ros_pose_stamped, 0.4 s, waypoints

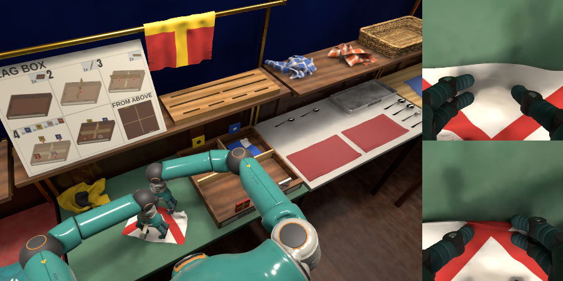R 514 -34 803, 0 1 -100, -65 -76 -1, 42, tips 0 -30 145, 12 29 147, -12 29 147. L 434 34 802, 1 -1 -100, 64 77 0, 42, tips 0 30 146, 12 -29 146, -12 -29 146. Base. Camera -80 83 1795, 61 -35 -71, -48 -88 2
right_pose: {position: {x: 0.5139, y: -0.0340, z: 0.8032}, orientation: {x: -0.939, y: 0.345, z: 0.002, w: 0.005}}
right_gripper: {position: 0.0418}
right_thumb: {thumb_x: 0.0000, thumb_y: -0.0300, thumb_z: 0.1452}
right_index: {index_x: 0.0115, index_y: 0.0290, index_z: 0.1466}
right_middle: {middle_x: -0.0115, middle_y: 0.0288, middle_z: 0.1467}
left_pose: {position: {x: 0.4335, y: 0.0340, z: 0.8016}, orientation: {x: 0.342, y: 0.940, z: -0.004, w: 0.005}}
left_gripper: {position: 0.0422}
left_thumb: {thumb_x: 0.0000, thumb_y: 0.0303, thumb_z: 0.1456}
left_index: {index_x: 0.0115, index_y: -0.0289, index_z: 0.1463}
left_middle: {middle_x: -0.0115, middle_y: -0.0291, middle_z: 0.1465}
base: {forward: 0.0000, left: 0.0000, turn_left: 0.000}

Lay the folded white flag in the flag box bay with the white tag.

right_pose: {position: {x: 0.5140, y: -0.0340, z: 0.7968}, orientation: {x: -0.939, y: 0.345, z: 0.002, w: 0.005}}
right_gripper: {position: 0.0419}
right_thumb: {thumb_x: 0.0000, thumb_y: -0.0297, thumb_z: 0.1454}
right_index: {index_x: 0.0115, index_y: 0.0285, index_z: 0.1467}
right_middle: {middle_x: -0.0115, middle_y: 0.0284, middle_z: 0.1469}
left_pose: {position: {x: 0.4338, y: 0.0339, z: 0.7962}, orientation: {x: 0.342, y: 0.940, z: -0.004, w: 0.004}}
left_gripper: {position: 0.0421}
left_thumb: {thumb_x: 0.0000, thumb_y: 0.0299, thumb_z: 0.1451}
left_index: {index_x: 0.0115, index_y: -0.0292, index_z: 0.1464}
left_middle: {middle_x: -0.0115, middle_y: -0.0287, middle_z: 0.1466}
base: {forward: 0.0002, left: 0.0000, turn_left: 0.000}
